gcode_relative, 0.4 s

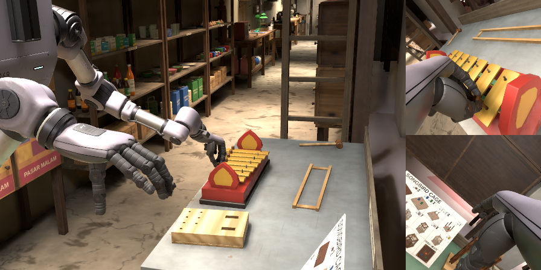R 521 -326 439, 36 1 -93, 92 14 36, 96, tips 15 -12 123, 26 105 124, 5 106 125, -16 106 122, -40 102 103. L 359 649 132, 8 2 -100, -48 -87 -6, 1, tips 15 -39 123, 22 -60 125, 5 -49 124, -12 -43 56, -28 -40 51. Base. Camera 834 -909 728, -31 91 -29, 95 31 -3

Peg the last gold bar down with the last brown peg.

T2 G91 G1 X0.2 Y-0.4 Z-9.1 A0.0 B0.0 C0.0 S0.0
